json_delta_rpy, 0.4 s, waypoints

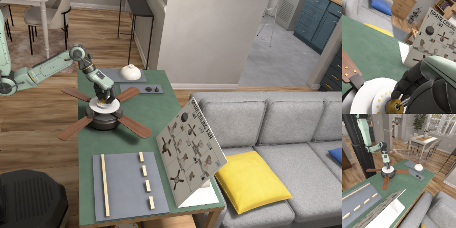R 499 -77 147, 1 0 -100, 78 -62 0, 23, tips 20 36 148, 31 78 150, 8 78 149, -14 52 67. Base. Camera 172 -1248 1014, 43 68 -60, 89 -42 16

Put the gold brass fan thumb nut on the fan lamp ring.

{"arm": {"position": {"x": 1.5, "y": 0.2, "z": -2.2}, "rotation": {"roll": 0.2, "pitch": 0.5, "yaw": -36.9}, "grip": 0.07, "thumb": {"thumb_x": 1.2, "thumb_y": 15.5, "thumb_z": -4.0}, "index": {"index_x": -1.0, "index_y": -6.1, "index_z": -1.5}, "middle": {"middle_x": -0.5, "middle_y": -7.5, "middle_z": -2.6}, "ring": {"ring_x": 0.0, "ring_y": 0.1, "ring_z": 0.0}}}
